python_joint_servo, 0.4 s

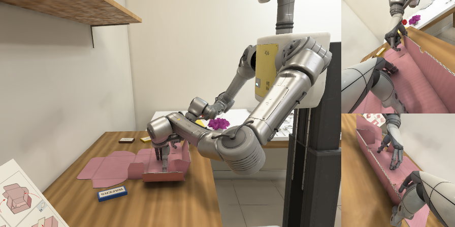R joints 13 43 -53 130 8 -67 44, 478 -136 17, 8 4 -100, 89 46 8, 26, tips 15 21 123, 17 80 124, 7 47 80, -11 43 72. L joints 42 38 -56 105 72 -58 -25, 555 44 15, -2 -4 -100, -8 100 -4, 104, tips 8 13 132, 25 -113 135, 6 -116 134, -11 -114 131. Torso joints 794. Base. Camera 526 1009 489, -1 -97 -25, -100 2 -5
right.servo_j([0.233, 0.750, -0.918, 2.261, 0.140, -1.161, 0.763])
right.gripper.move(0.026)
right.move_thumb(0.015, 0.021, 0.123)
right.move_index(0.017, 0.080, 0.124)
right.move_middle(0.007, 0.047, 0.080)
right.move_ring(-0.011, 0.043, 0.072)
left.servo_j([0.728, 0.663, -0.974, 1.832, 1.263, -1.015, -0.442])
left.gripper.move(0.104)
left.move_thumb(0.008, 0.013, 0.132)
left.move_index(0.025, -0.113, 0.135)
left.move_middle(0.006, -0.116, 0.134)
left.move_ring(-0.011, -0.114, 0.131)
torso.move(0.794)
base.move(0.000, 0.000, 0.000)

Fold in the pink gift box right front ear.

right.servo_j([0.403, 0.841, -0.957, 2.200, 0.436, -0.981, 0.548])
right.gripper.move(0.020)
right.move_thumb(0.015, 0.025, 0.122)
right.move_index(0.017, 0.072, 0.122)
right.move_middle(0.007, 0.047, 0.078)
right.move_ring(-0.011, 0.043, 0.070)
left.servo_j([0.723, 0.656, -0.983, 1.817, 1.267, -1.017, -0.444])
left.gripper.move(0.096)
left.move_thumb(0.010, 0.000, 0.135)
left.move_middle(0.007, -0.104, 0.137)
